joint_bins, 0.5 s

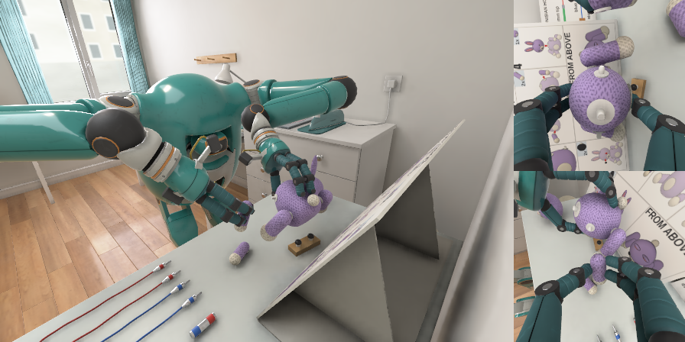R joints 96 87 -62 115 -65 46 -122, 523 -138 133, 25 67 -70, 96 -27 9, 15, tips 0 -18 145, 12 16 147, -12 14 147. L joints 114 46 -80 124 -145 85 -81, 551 -22 121, 80 -21 -56, -56 7 -83, 75, tips 0 48 145, 12 -44 147, -12 -45 146. Torso joints 381. Base. Camera 855 -341 380, -74 54 -40, 61 79 -5

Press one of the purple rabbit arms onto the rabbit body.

115 121 131 132 130 95 128 1 128 128 128 128 128 128 128 128 128 128 117 131 119 134 139 141 123 128 128 128 128 128 128 128 128 128 128 128 128 128
